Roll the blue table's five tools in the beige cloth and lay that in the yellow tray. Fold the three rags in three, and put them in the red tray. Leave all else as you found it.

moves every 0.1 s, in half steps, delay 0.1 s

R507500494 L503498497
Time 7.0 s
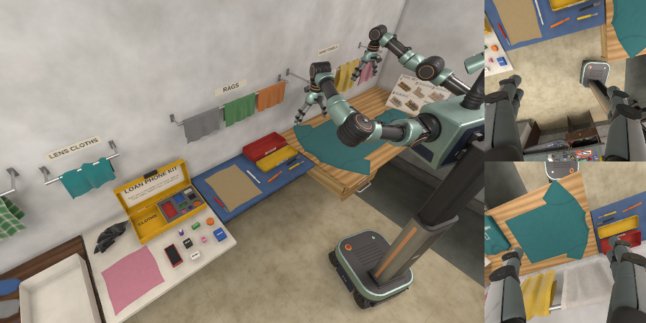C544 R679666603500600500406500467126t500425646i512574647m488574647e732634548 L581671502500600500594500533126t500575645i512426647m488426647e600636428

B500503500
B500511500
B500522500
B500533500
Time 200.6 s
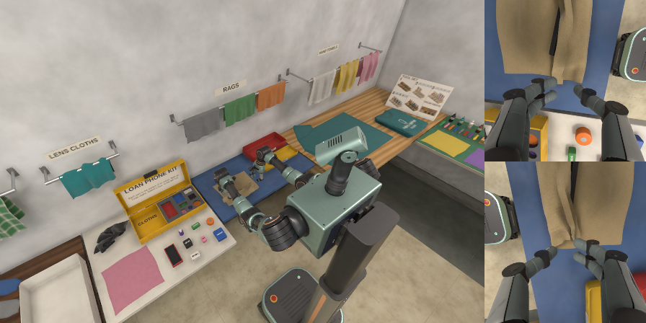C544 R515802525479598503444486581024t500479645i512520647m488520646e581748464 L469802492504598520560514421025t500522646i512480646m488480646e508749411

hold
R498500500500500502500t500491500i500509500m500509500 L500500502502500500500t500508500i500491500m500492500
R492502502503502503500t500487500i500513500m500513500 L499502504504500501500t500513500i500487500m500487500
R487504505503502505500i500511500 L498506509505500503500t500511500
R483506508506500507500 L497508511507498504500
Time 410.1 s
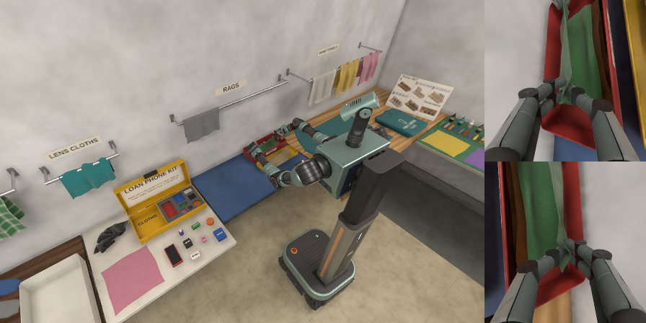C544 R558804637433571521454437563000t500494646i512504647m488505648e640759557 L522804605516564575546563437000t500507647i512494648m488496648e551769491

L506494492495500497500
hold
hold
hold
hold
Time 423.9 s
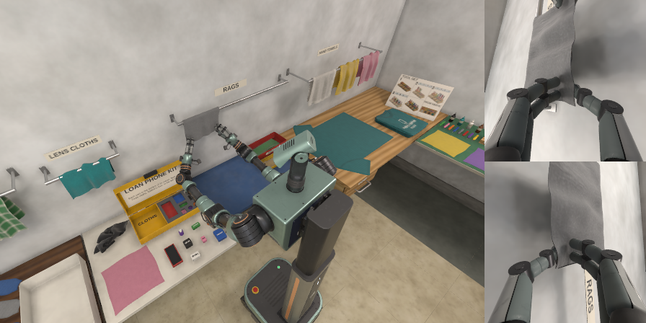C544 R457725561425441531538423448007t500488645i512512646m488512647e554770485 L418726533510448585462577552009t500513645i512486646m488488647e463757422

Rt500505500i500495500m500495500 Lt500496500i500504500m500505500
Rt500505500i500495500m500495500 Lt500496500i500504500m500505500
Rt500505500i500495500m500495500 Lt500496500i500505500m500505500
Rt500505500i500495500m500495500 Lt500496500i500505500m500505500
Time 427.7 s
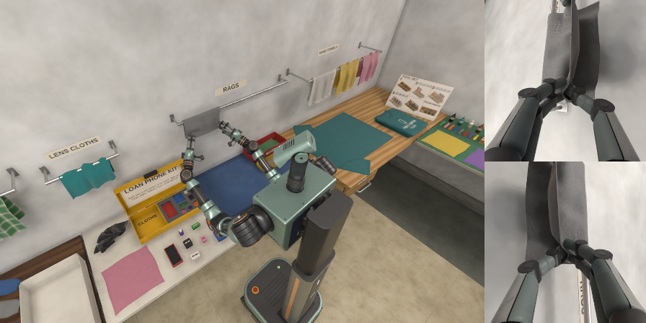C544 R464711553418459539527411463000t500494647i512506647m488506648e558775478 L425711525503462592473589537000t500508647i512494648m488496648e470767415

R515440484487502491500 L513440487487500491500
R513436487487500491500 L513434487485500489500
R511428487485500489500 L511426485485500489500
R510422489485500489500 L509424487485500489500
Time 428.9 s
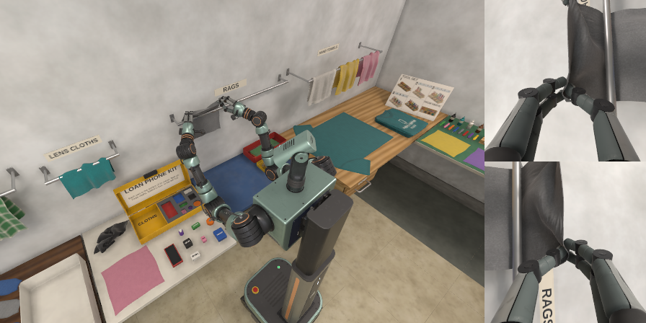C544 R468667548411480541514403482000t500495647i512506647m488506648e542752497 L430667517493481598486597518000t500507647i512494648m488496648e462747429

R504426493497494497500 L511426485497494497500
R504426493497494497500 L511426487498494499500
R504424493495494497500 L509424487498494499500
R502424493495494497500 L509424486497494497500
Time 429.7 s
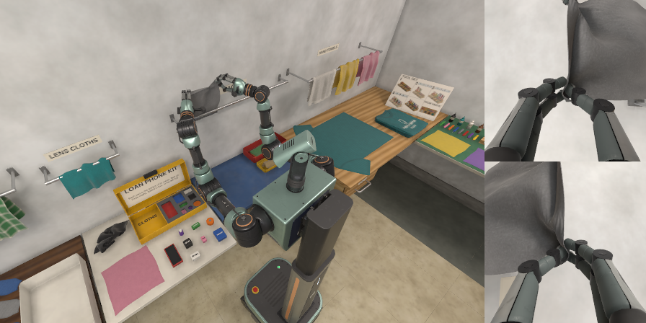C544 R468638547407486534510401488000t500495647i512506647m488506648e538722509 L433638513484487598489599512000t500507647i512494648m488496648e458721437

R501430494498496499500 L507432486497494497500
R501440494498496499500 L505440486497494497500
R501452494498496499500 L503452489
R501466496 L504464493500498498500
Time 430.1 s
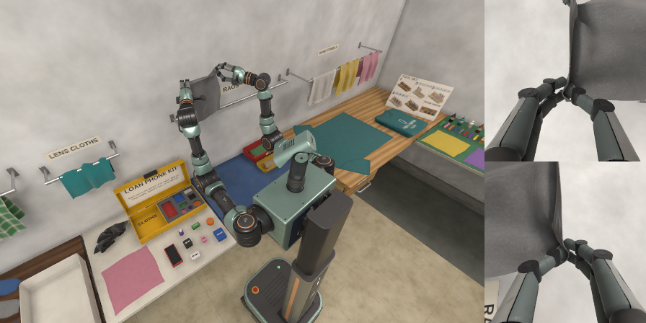C544 R467625546406489531509401491000t500495647i512506647m488506648e538709511 L434625511481489597491599509000t500507647i512494648m488496648e457709438

R500478498498498500500 L503478495
hold
R501496498500500500500
hold
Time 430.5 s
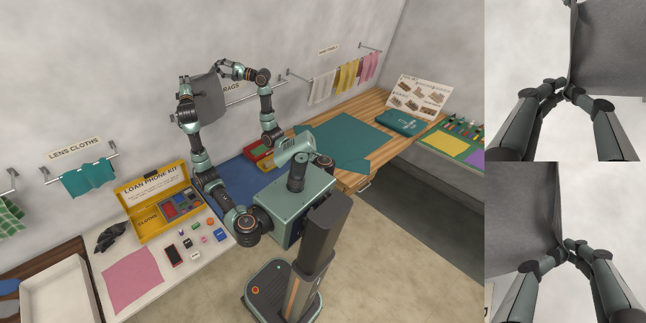C544 R467624546405489530509401492000t500495647i512506647m488506648e538706511 L434624511480490597491599509000t500507647i512494648m488496648e457706438

hold
hold
hold
hold
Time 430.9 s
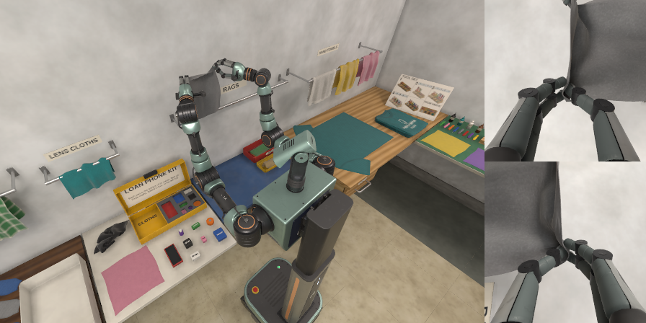C544 R467624546405489531509401491000t500495647i512506647m488506648e538706511 L434624511480489597491599509000t500507647i512494648m488496648e457707438

B500498500
B500493498
L503498497498500500500 B501483495
B502472493
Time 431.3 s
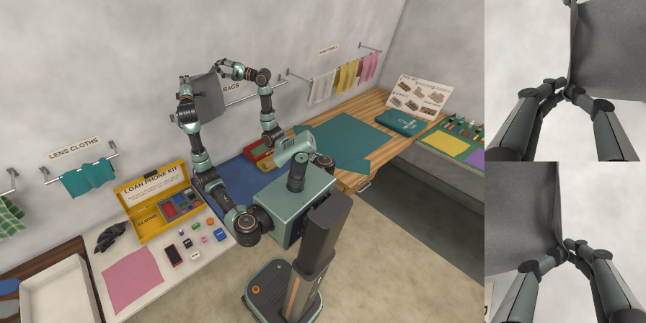C544 R470623548406489531508401491000t500495647i512506647m488506648e540706513 L437624513481490598492599509000t500507647i512494648m488496648e460706441

B502461490
B502453488
L514496509 B502446485
B503439484
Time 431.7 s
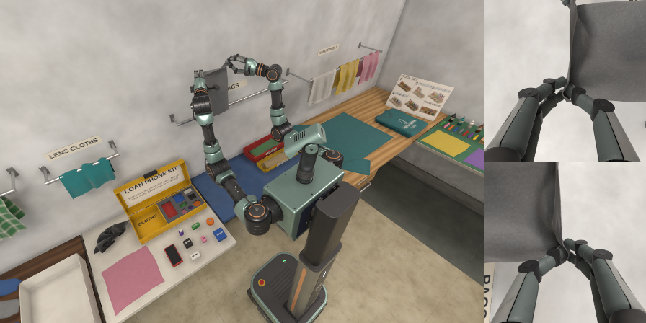C544 R489624565407489535508401491000t500495647i512506647m488506648e558706527 L454624531484490598492599508000t500507647i512494648m488496648e475706457

B503435483
B503431482
B502429481
B502429480
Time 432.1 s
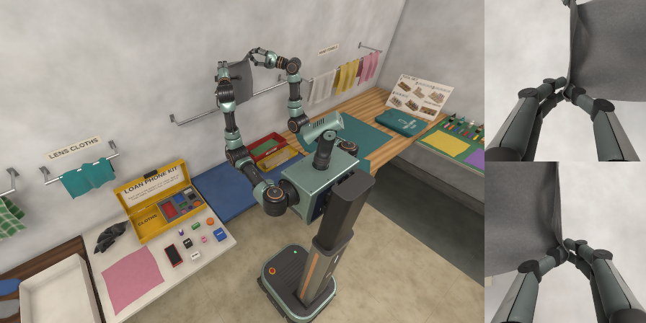C544 R518624587409489539508401491000t500495647i512506647m488506648e585706546 L481624555489490599492599509000t500507647i512494648m488496648e499706481

B502432481
B503433482
B503438484
B502445485
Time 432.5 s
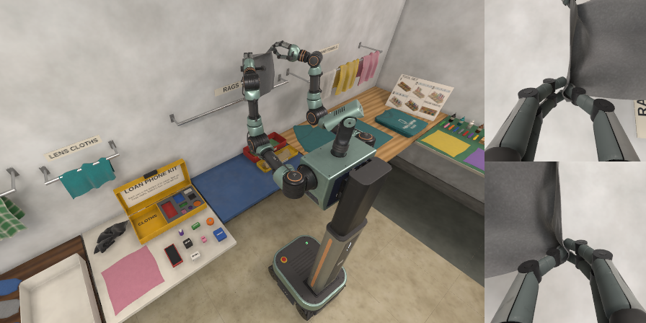C544 R553624611411489544508401490000t500495647i512506647m488506648e613706563 L515624581495490599492599509000t500507647i512494648m488496648e523706503

B502452487
B502460489
B502469492
B501480494
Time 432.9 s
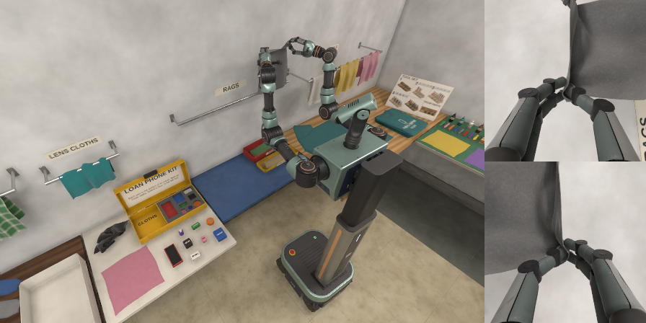C544 R571624622412489547507401490000t500495647i512506647m488506648e631706573 L532623593498490600493599509000t500507647i512494648m488496648e539706516

B500490497
hold
hold
hold
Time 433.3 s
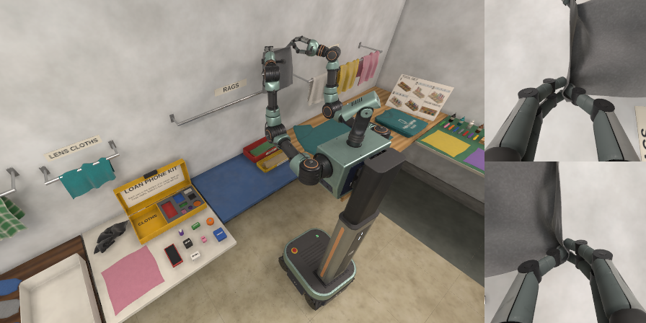C544 R571624622412489547507401490000t500495647i512506647m488506648e634706575 L532624593498490599493599510000t500507647i512494648m488496648e542706518

hold
hold
hold
hold
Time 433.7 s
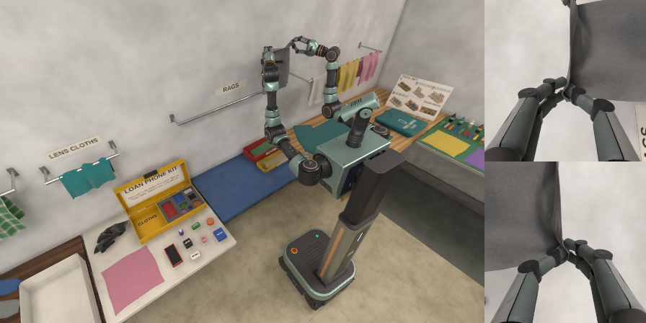C544 R572624623413489547507401490000t500495647i512506647m488506648e634706575 L533624594498490600493599510000t500507647i512494648m488496648e542706518

hold
hold
hold
hold
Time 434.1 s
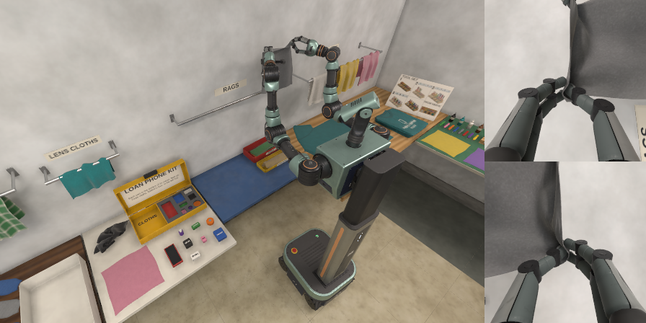C544 R571624622413489547507401490000t500495647i512506647m488506648e634706575 L532624594498490599493599510000t500507647i512494648m488496648e542706518

hold
hold
hold
hold
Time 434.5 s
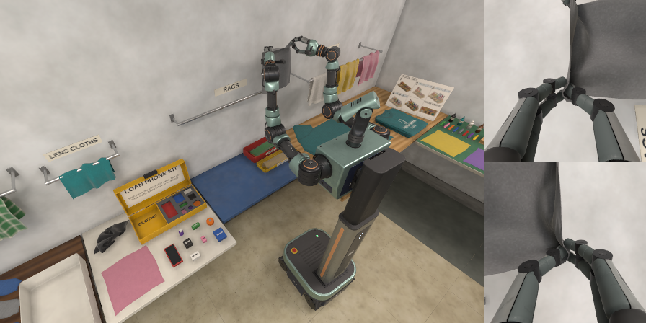C544 R571624622413489547507401490000t500495647i512506647m488506648e634706575 L533624594498490600493599510000t500507647i512494648m488496648e542706518

R501504496 L501504496
R501512496 L501514496
R499526496498500499500 L501526496498500499500
R499538496 L499538496
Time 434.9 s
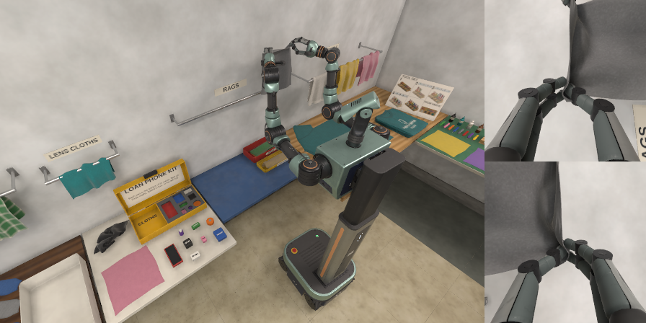C544 R571628622413490547507401491000t500495647i512506647m488506648e634708575 L532627593498491600493599509000t500507647i512494648m488496648e542709518

R499552494497500497500 L501552494497500497500
R499562494495500497500 L499564494495500497500
R497570495495500497500 L500570492495500497500
R496580493495500495500 L500578490495500497500
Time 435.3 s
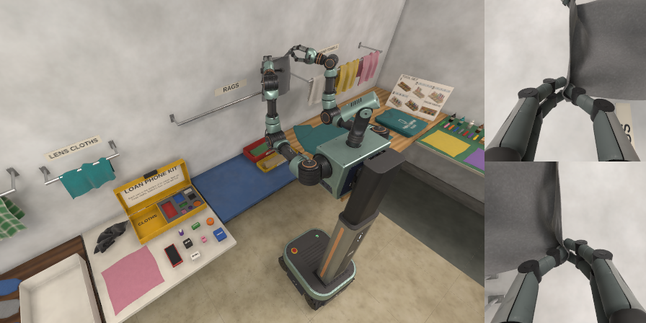C544 R571640622412493548505400493000t500495647i512506647m488506648e634720574 L532640593498494600495600506000t500507647i512494648m488496648e543720518

R496584493495500495500 L500584492495500495500
R498588492493500496500 L498590492493500496500
R499596494493500496500 L498596492493500496500
R497594495492500494500 L498594492493500496500
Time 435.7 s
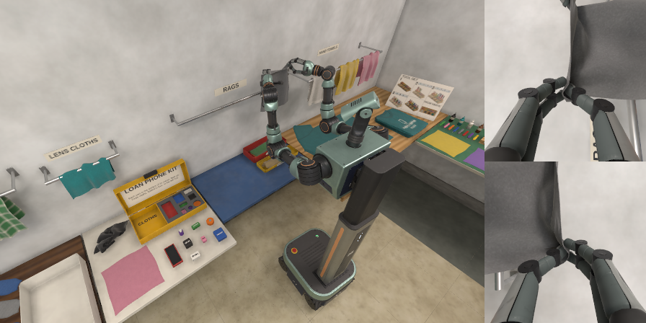C544 R570662621412498548501400499000t500495647i512506647m488506648e635735570 L531662591497499600499600501000t500507647i512494648m488496648e547736515

R497596495492500494500 L500594492492500494500
R496596493492500494500 L500596492492500494500
R498594492492498494500 L499596494492500494500
R499588494492498494500 L499590494493502496500
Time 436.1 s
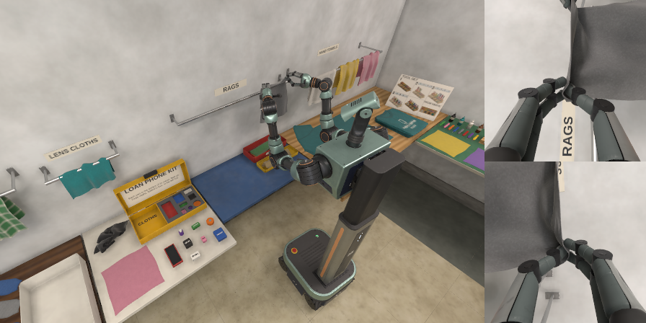C544 R569679620412504548497400504000t500495647i512506647m488506648e637749563 L531679590497503600503600497000t500507647i512494648m488496648e551751508

R500586498492500494500 L501586496491502496500
R500578498492500494500 L501578496492500494500
R500572498492500494500 L500574498492500494500
R498572500492500494500 L499574502490500494500
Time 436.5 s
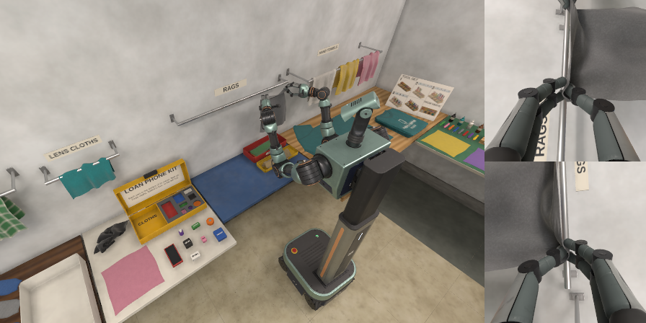C544 R569697620413511547493401509000t500495647i512506647m488506648e640759557 L531697590498509600507599491000t500507647i512494648m488496648e556761501

R497572505490500492500 L495570505488500493500
R494574508487500491500 L494572508487500491500
R492570510487500491500 L492570510488500493500
R490570511488500493500 L491572513488500493500
